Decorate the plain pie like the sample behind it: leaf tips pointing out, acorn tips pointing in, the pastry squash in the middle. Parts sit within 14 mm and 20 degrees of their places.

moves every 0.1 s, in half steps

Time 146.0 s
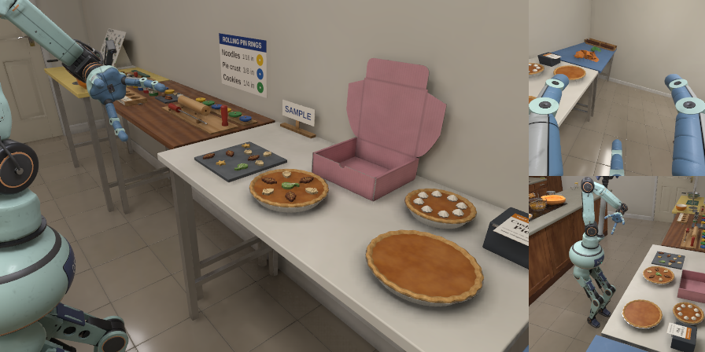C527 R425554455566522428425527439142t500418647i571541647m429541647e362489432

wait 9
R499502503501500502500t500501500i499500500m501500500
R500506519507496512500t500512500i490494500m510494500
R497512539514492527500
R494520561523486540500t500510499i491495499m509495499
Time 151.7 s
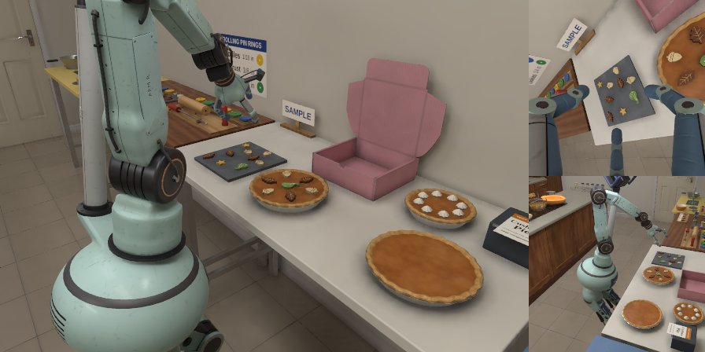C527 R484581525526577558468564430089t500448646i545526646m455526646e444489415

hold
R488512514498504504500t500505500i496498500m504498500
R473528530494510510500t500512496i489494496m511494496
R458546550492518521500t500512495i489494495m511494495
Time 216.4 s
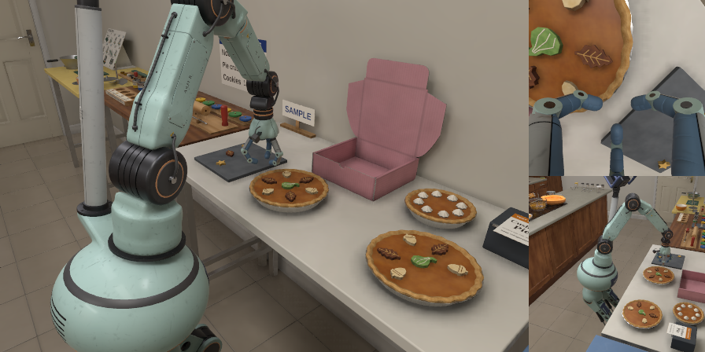C527 R498624527501600499430501571043t500470632i526515633m474515632e468503467

R428500603503494501500
R430500602504494502500
R429500600
R430504602501496502500
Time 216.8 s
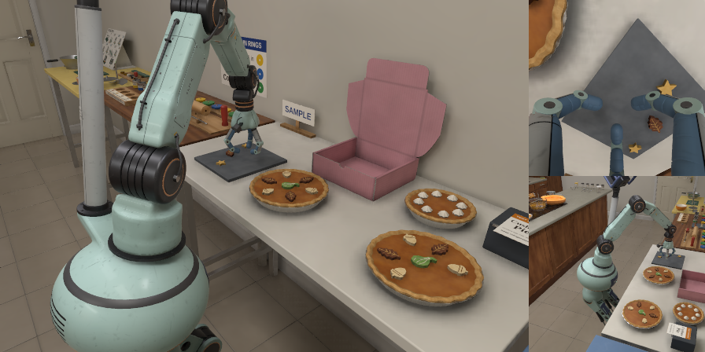C527 R482624548500600499427501569043t500470632i526515633m474515632e464509480

R432510598
R444524582501496502500
R457534560
R475536536
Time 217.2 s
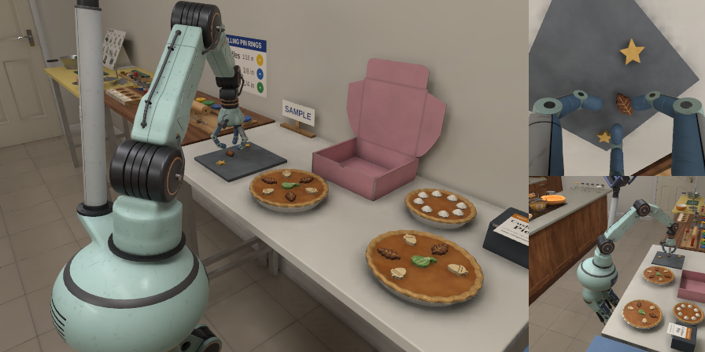C527 R469629566500600499426501567043t500470632i526515633m474515632e460518492

R490532518
R497520506502500499500
hold
hold
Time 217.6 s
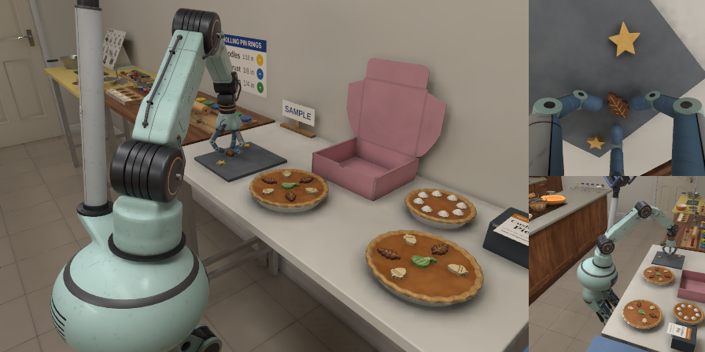C527 R468633568500600499426501567043t500470632i526515633m474515632e459521496

hold
R501506502501498502500
R500514504
R499518503
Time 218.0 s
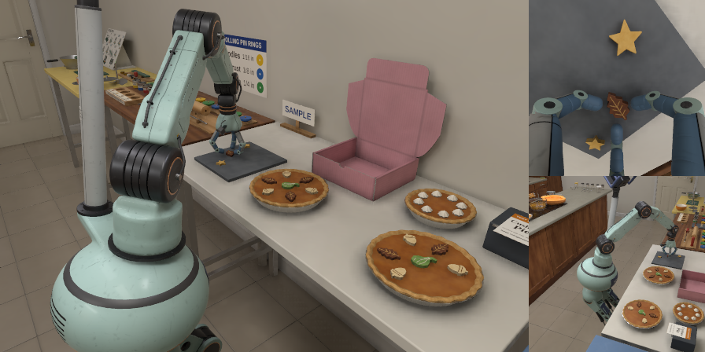C527 R468635569500600500425500566043t500470632i526515633m474515632e460522496

R498518501t500507500i495497500m505497500
R500512500502500499500t500513500i489494500m510494500
R500506500m510494500
Rt500499499i498499499m501500499
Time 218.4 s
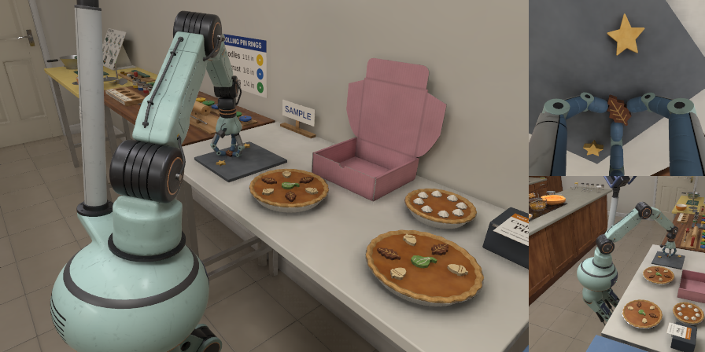C527 R468637569500600501425499566030t500478634i521512633m479512634e460523497

R500506500t500499498i497498497m503499497
hold
Ri498499499m502499498
R502504499
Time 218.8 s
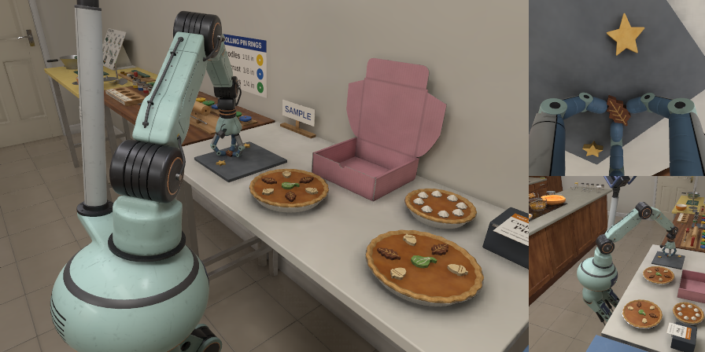C527 R468637569500600501425500566030t500477632i520511632m480511632e460523497

hold
hold
R500502500
R500498500
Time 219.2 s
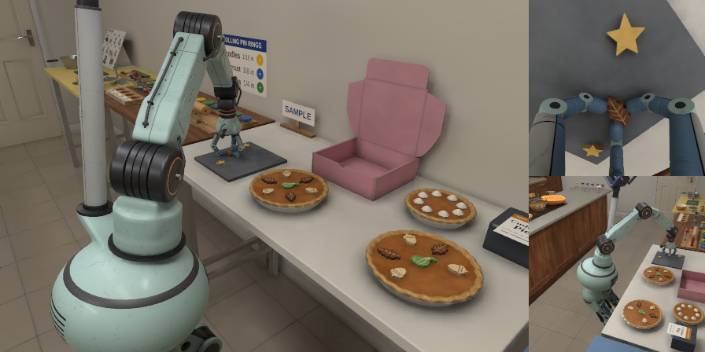C527 R468637569500600501425500566030t500477631i520511631m480511631e460523497

R500494500
R500484500t500502499i497498499m503499499
R500476500
R500482500
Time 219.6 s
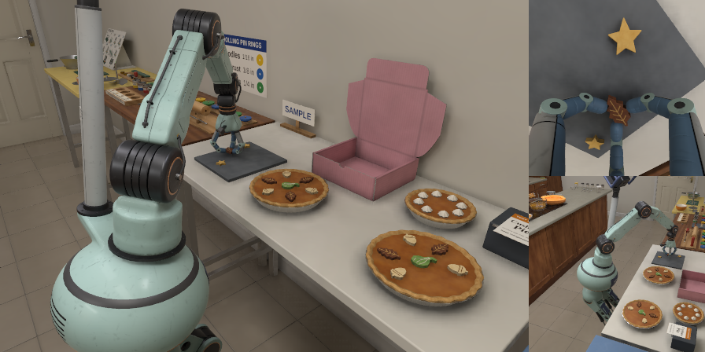C527 R468634569500600501425500566030t500477631i520511632m480511631e460522496

Rt500502500
hold
hold
R505482492i497498499
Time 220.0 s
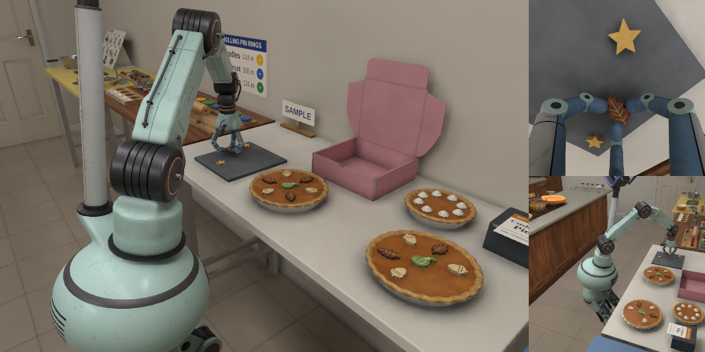C527 R468634569500600501425500566029t500478632i520511632m480511631e460521495

R512464481
R529458455
R548462428500502500500
R562476408t500502499m502499500
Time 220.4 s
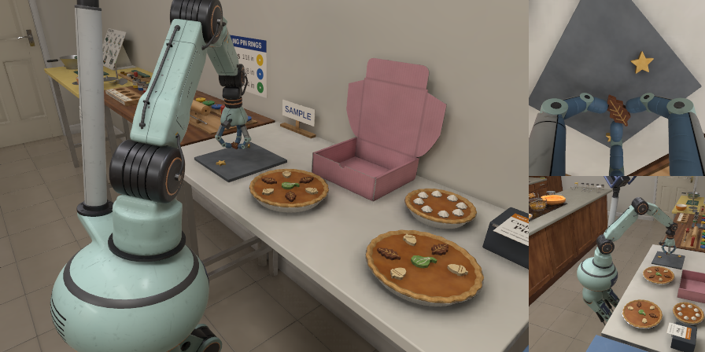C527 R476625557500600501426499567029t500478632i520511632m480511631e462513487

R568490399498502501500
R569498397497504499500
R570500394497504499500
R568500395
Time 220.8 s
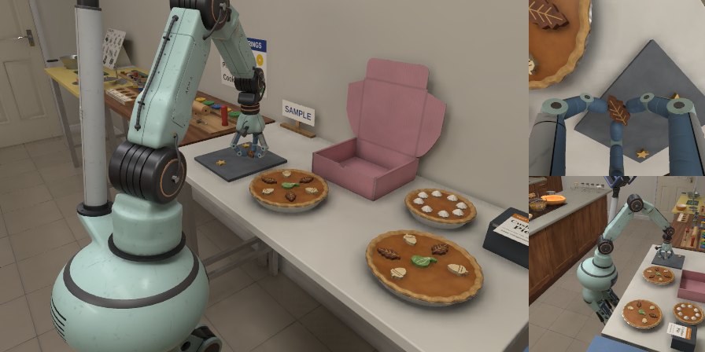C527 R491624535499600501427499568029t500478632i520511632m480511632e466505473

R571502396499504498500
R569502397
R569500397497504499500
R569500397497504499500
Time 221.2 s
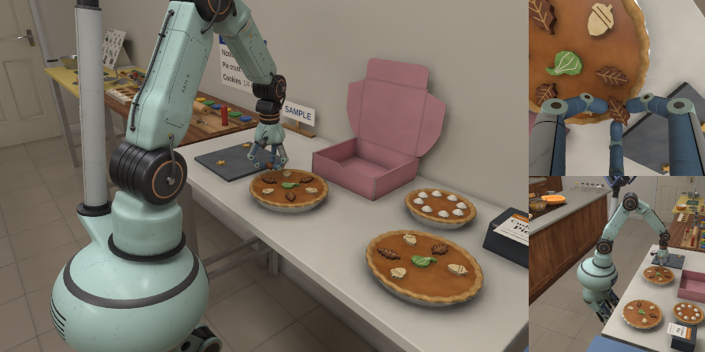C527 R506624513499600501429499570029t500478632i520511632m480511632e469500461

R571500396497506499500
R571500396
R570500398497504499500
R570502398497506499500
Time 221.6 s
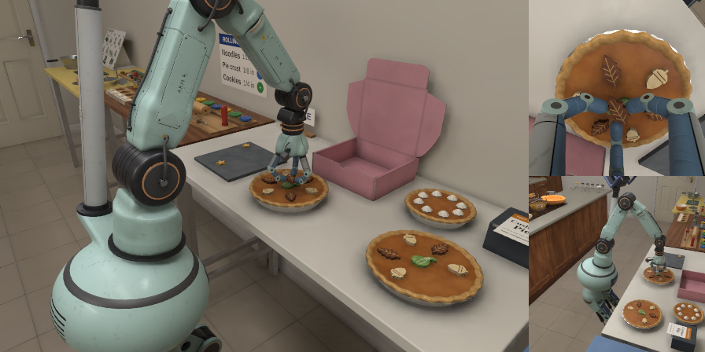C527 R521624490499600501432499573029t500478632i520511632m480511632e472498453

R571500396
R571500396499504498500
R572500397499504498500
R572500397496504498500
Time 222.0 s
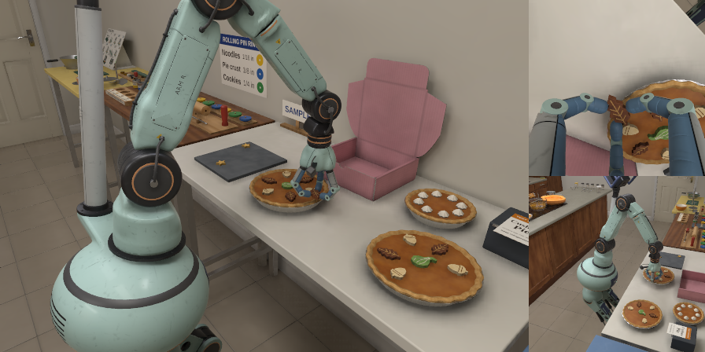C527 R534624470499600501434498575029t500478632i520511632m480511632e477498447

R572500397496506498500
R572500397497506499500i498498499
R572500395497504499500
R574500396497504499500
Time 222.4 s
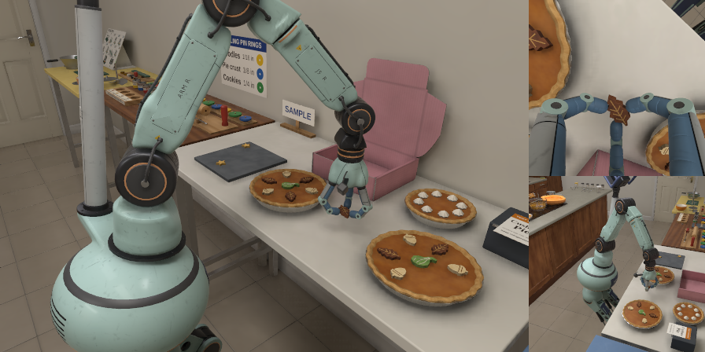C527 R551624445499600500437499577029t500478632i520511632m480511632e485501441

R572500397
R572500397499504498500
R572500397499504498500
R572500397497504499500
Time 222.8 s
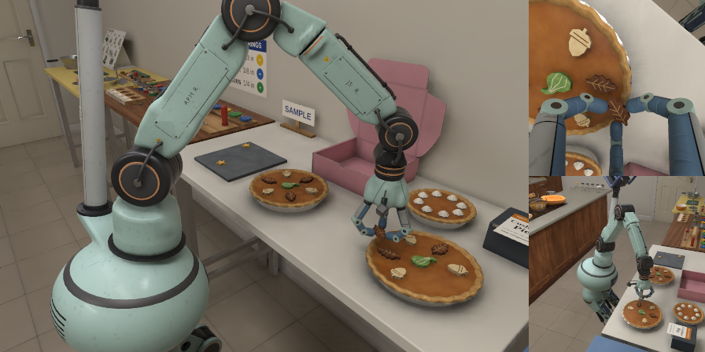C527 R567624422500600501439499579029t500478632i520511632m480511632e496507433

R570500398
R572502397497502499500
R568506402499504498500
R557518415
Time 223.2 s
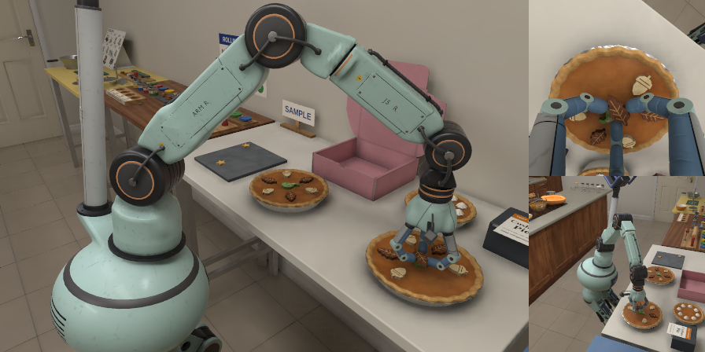C527 R581625401499600500441499581029t500478632i520511632m480511632e507516423

R543528435
R527534463
R512532486t500501499
R503520498t500501500i499499500m501500500
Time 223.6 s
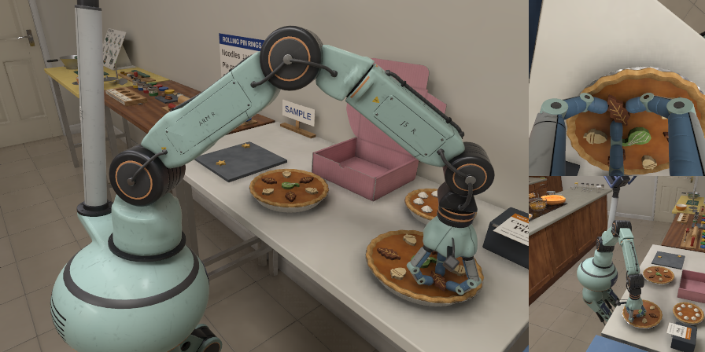C527 R586632394500600500441500581029t500478632i520510632m480511632e513524417

Rt500499500i501501500m499501500
Rt500497500i503502500m497502500
Rt500495501i504502500m496502500
Rt500496500
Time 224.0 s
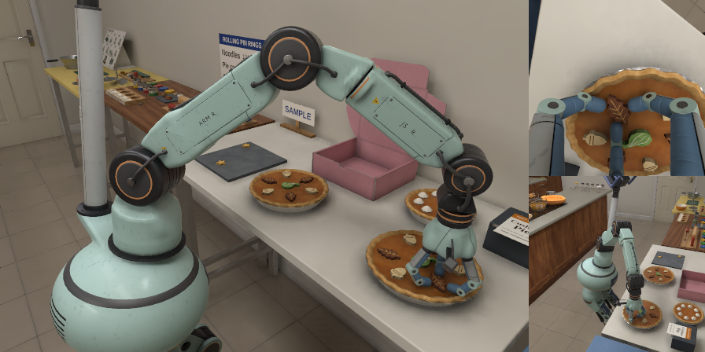C527 R586632394500600500441500581036t500474633i523512632m477512632e513524417

Rt500497500i502501500m498501500
Ri501501500m499501500
hold
Ri500501500
Rm500501500
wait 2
R498480501
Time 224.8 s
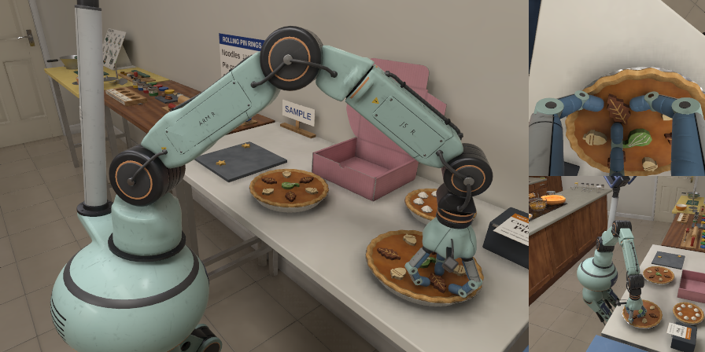C527 R586632394500600500441500581040t500472632i524514632m476514632e513524417

R496458500499502494500t500496501i504502501m496502501
R489436502493502481500
R478426506488500468500i505503503m495503503
R467428508484500461500t500495507i511507513m489506513
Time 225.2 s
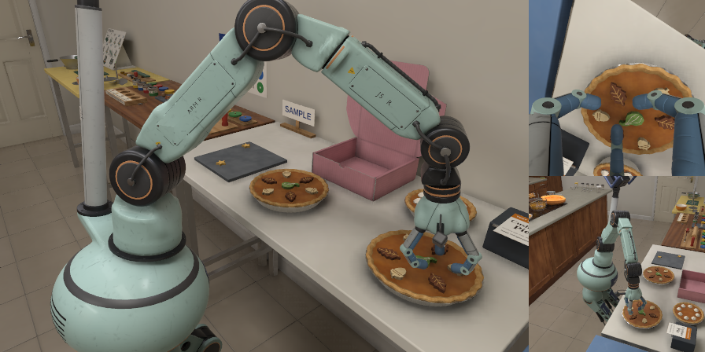C527 R584618394517598494443515581050t500468634i529516635m471517635e503513421

R463436508485500458500t500489513
R461444509485500458500t500490511
R458448508483500459500
R457450509484500461500t500498501
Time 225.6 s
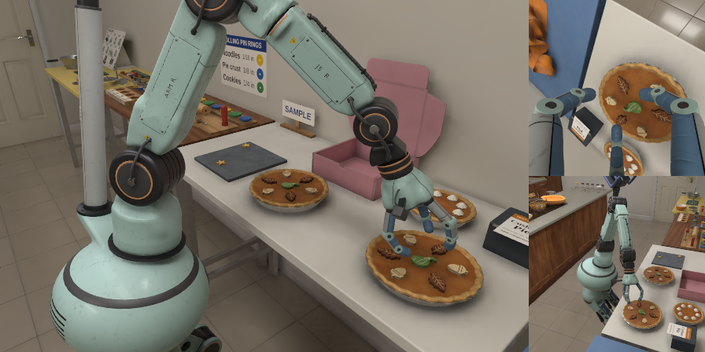C527 R576605396547587482452542577070t500457647i538522646m462522646e482498428

R457454509487500466500
R462464506490500476500
R471474506494500485500
R485486502498500492500
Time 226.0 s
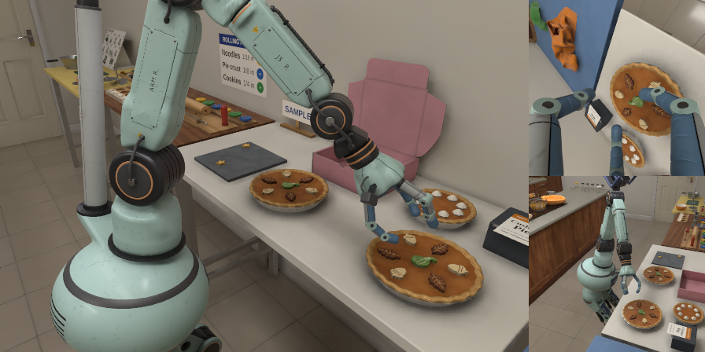C527 R569597397561576477460554574071t500457646i538522646m462522646e468493433

R496496500499500498500
hold
hold
hold
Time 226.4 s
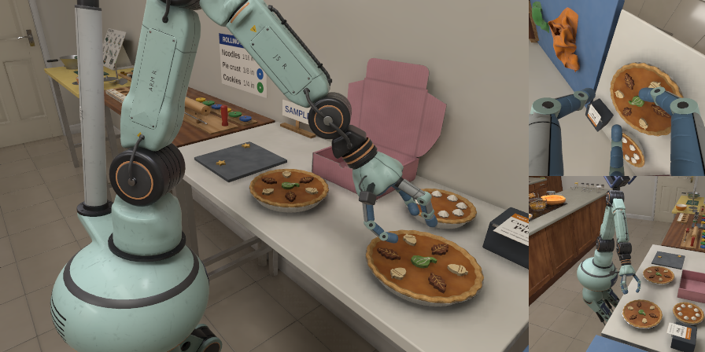C527 R569597397561576477460554574071t500457646i538522646m462522646e467492433

hold
hold
hold
hold
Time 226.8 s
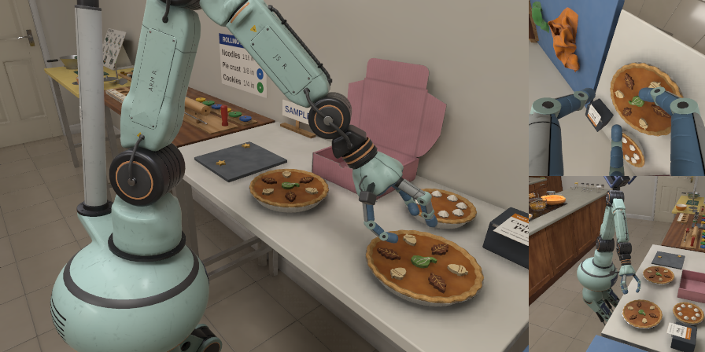C527 R569597397561576477460554574071t500457646i538522646m462522646e467492433

hold
hold
hold
hold
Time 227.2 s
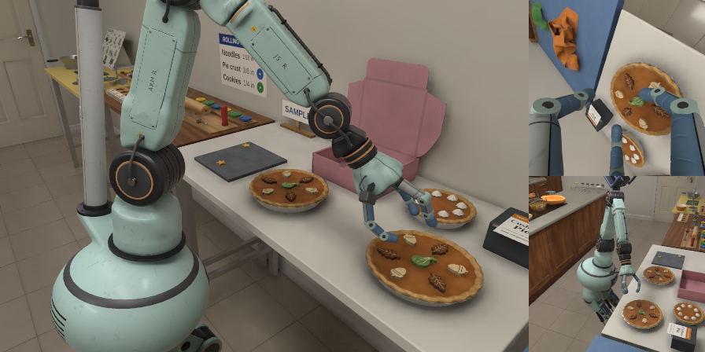C527 R569597397561576477460554574071t500457646i538522646m462522646e467492433

done
